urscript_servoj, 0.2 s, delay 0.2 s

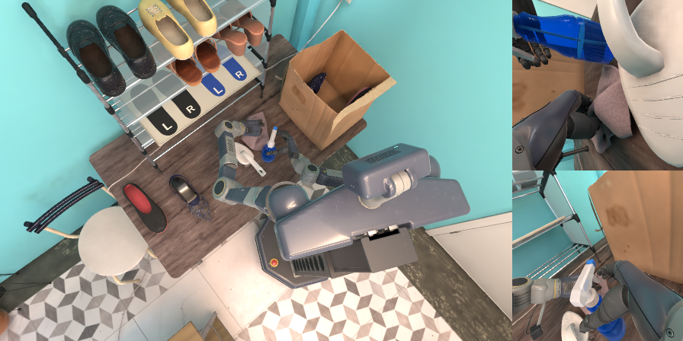R joints 19 9 -87 96 -49 -61 138, 421 125 153, 49 72 -50, 83 -56 0, 94, tips 15 -8 124, 21 101 126, 4 101 125, -13 102 122, -28 101 104. L joints 43 46 -73 49 101 -62 -144, 569 171 20, 56 -25 -79, 40 92 0, 0, tips 23 -61 114, 20 -83 129, 4 -46 124, -12 -68 122, -28 -71 109. Torso joints 617. Base. Camera -70 390 1467, 28 -12 -95, -24 -97 5
servoj([0.3379, 0.1571, -1.5221, 1.6780, -0.8624, -1.0570, 2.4101]) # right
rq_move(5) # right
set_thumb([0.015, -0.008, 0.124]) # right
set_index([0.021, 0.101, 0.126]) # right
set_middle([0.004, 0.101, 0.125]) # right
set_ring([-0.013, 0.102, 0.122]) # right
set_little([-0.028, 0.101, 0.104]) # right
servoj([0.7459, 0.7946, -1.2774, 0.8469, 1.7608, -1.0831, -2.5057]) # left
rq_move(255) # left
set_thumb([0.023, -0.061, 0.114]) # left
set_index([0.020, -0.083, 0.129]) # left
set_middle([0.004, -0.046, 0.124]) # left
set_ring([-0.012, -0.068, 0.122]) # left
set_little([-0.028, -0.071, 0.109]) # left
set_torso([0.617])
set_base([0.000, 0.000, 0.0000])

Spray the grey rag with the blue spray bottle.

rq_move(6) # right
set_thumb([0.015, -0.007, 0.124]) # right
servoj([0.7605, 0.7966, -1.2824, 0.8726, 1.7508, -1.0853, -2.4855]) # left
set_thumb([0.021, -0.074, 0.105]) # left
set_index([0.020, -0.072, 0.128]) # left
set_middle([0.005, -0.035, 0.118]) # left
set_little([-0.027, -0.069, 0.109]) # left
